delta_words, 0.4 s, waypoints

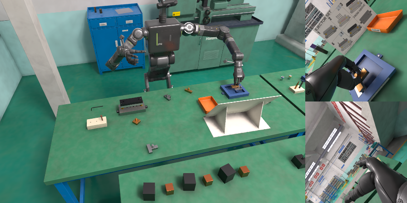R -90 604 1161, 92 -13 -37, -38 -11 -92, 96, tips 15 -12 123, 21 106 124, 4 106 125, -13 107 122, -28 104 102. L 675 1007 1391, 7 100 -2, 4 2 100, 5, tips 16 -36 123, 24 -55 125, 6 -57 126, -9 -40 61, -20 -38 54. Base. Camera 1081, -1 65 76, 100 2 0

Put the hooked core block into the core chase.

R right 0 tipaway 0 L down 5 away 2 cw 1 tipright 1 close 5t501488496i498506497m500507496r500500501l500500500 B500500500
